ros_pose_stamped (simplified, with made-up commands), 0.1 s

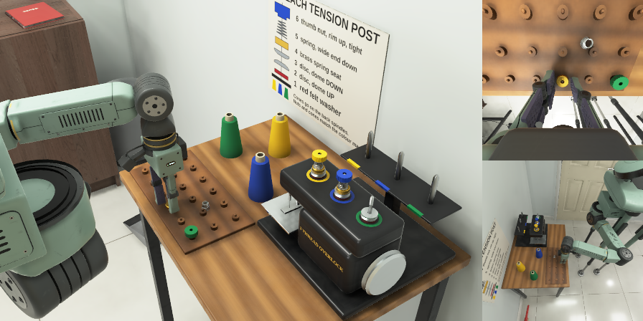R 488 267 28, 0 0 -100, -2 -100 0, 28. Base. Camera 220 -506 715, 40 70 -59, 85 -52 -3
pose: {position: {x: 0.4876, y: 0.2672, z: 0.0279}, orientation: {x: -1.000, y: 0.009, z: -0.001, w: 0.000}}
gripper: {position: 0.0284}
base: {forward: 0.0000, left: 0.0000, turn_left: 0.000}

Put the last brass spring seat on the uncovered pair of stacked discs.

pose: {position: {x: 0.4876, y: 0.2672, z: 0.0281}, orientation: {x: -1.000, y: 0.009, z: -0.001, w: 0.001}}
gripper: {position: 0.0147}
base: {forward: 0.0000, left: 0.0001, turn_left: 0.000}
